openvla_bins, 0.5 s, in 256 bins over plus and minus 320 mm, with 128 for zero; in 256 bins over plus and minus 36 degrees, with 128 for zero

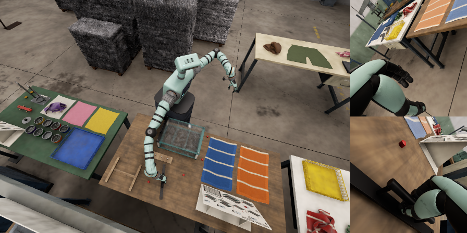R -104 541 1192, -8 67 73, 95 27 -14, 0, tips 10 39 104, 18 41 105, 2 40 104. L 575 -270 1452, -3 53 85, -69 -63 37, 40, tips 13 -13 105, 18 -66 105, 4 -65 105. Base. Camera 2125, 2 -53 -85

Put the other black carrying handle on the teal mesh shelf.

128 122 119 128 128 128 0 128 128 128 128 128 127 128 128 128 128 128 128 128 128 128 128 128 128 128 128 128 128 128 128 128 128 128 128
